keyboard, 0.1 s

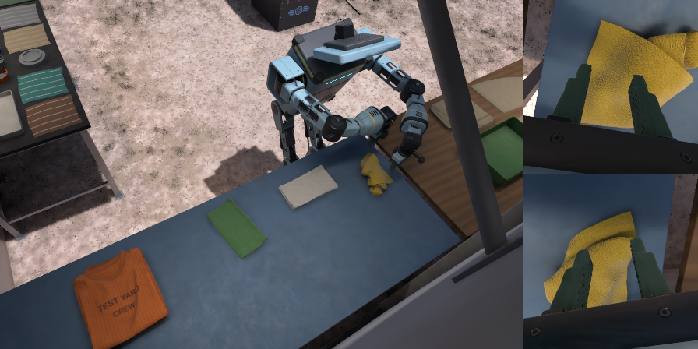R 674 1404 1170, 0 100 0, 77 0 64, 38. L 760 1403 1018, 0 100 0, -78 0 -62, 38. Base. Camera 2323, 5 83 56, 100 -6 0

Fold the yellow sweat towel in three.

R> f10 e1 L> f10 e1
